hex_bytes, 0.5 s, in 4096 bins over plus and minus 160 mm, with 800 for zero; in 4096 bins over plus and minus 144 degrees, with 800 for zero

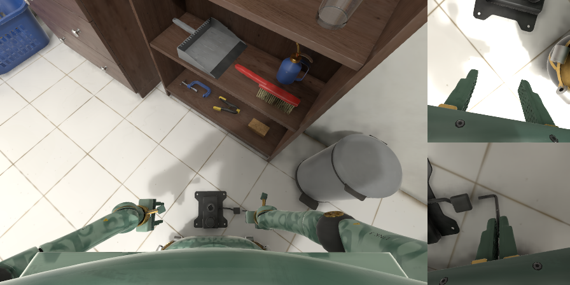R 187 915 -23, -7 100 0, 100 7 0, 4. L -228 807 -5, 25 97 6, 2 6 -100, 59. Base. Head 0 69. Camera 1013, 0 93 36, 100 0 0

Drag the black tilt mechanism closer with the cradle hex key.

80469A8278008067FFFF880080080080080080077C800800800800800
